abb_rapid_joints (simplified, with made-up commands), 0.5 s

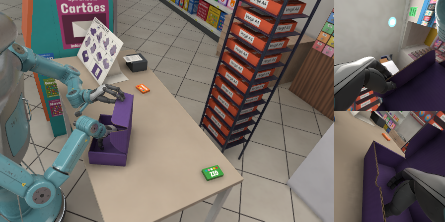R joints 49 13 -45 107 29 -84 14, 511 -6 17, 1 1 -100, 75 66 1, 57, tips 12 8 124, 20 79 125, 4 81 125. L joints 56 34 -69 124 -56 -59 91, 566 42 238, 92 -31 -23, -23 3 -97, 0, tips 15 -39 124, 21 -54 125, 3 -54 125. Torso joints 201. Base. Camera 567 -792 897, 19 74 -64, 98 -13 13
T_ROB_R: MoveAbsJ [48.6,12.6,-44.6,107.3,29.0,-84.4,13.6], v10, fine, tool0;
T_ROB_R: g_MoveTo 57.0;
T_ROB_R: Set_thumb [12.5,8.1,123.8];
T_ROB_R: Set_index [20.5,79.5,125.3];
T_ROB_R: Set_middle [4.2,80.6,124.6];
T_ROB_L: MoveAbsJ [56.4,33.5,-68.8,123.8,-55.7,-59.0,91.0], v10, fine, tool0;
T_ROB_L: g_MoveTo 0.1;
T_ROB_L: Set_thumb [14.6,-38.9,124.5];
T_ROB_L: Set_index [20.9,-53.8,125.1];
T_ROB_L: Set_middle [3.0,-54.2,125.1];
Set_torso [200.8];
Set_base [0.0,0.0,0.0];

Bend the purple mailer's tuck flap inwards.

T_ROB_R: MoveAbsJ [47.3,13.0,-45.3,106.2,28.3,-82.6,13.2], v20, fine, tool0;
T_ROB_R: g_MoveTo 42.5;
T_ROB_R: Set_thumb [15.5,14.0,123.8];
T_ROB_R: Set_index [21.4,81.4,125.3];
T_ROB_R: Set_middle [4.2,81.6,124.6];
T_ROB_L: MoveAbsJ [56.5,33.4,-68.7,123.4,-55.6,-58.7,91.3], v10, fine, tool0;
T_ROB_L: g_MoveTo 25.1;
T_ROB_L: Set_thumb [14.7,-27.3,124.5];
T_ROB_L: Set_index [20.4,-69.2,124.7];
T_ROB_L: Set_middle [3.3,-68.9,124.7];
Set_torso [199.8];
